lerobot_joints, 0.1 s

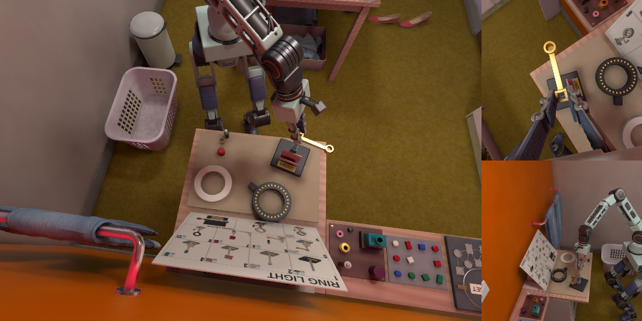R joints 44 35 68 106 -30 45 -18, 538 132 986, 20 27 -94, 79 -61 0, 21. Torso joints 318. Base. Camera 831 -93 1648, -35 5 -94, 20 98 -2
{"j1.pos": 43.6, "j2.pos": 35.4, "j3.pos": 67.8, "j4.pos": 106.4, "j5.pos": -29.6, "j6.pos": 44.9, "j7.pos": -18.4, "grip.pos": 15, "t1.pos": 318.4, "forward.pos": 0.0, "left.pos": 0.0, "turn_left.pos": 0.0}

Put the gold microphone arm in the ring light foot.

{"j1.pos": 43.3, "j2.pos": 37.0, "j3.pos": 67.7, "j4.pos": 105.9, "j5.pos": -30.4, "j6.pos": 45.2, "j7.pos": -20.7, "grip.pos": 8, "t1.pos": 318.5, "forward.pos": -0.2, "left.pos": 0.0, "turn_left.pos": 0.0}
